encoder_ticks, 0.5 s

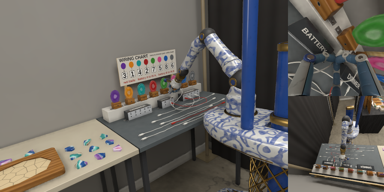R joints 13 40 6 100 -1 -3 57, 707 -85 928, 68 -5 -73, 28 -90 33, 0, tips 0 -8 133, 5 3 130, -8 7 134. Torso joints 543. Base. Camera -491 943 1347, 81 -52 -26, -56 -82 -11
2195,2507,2114,3183,2039,2016,2693,0,0,-8,133,5,3,130,-8,7,134,543,0,0,2048

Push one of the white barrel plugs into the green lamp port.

2177,2521,2102,3157,2046,2027,2696,3,0,6,122,-9,-5,118,10,-6,116,543,0,0,2048
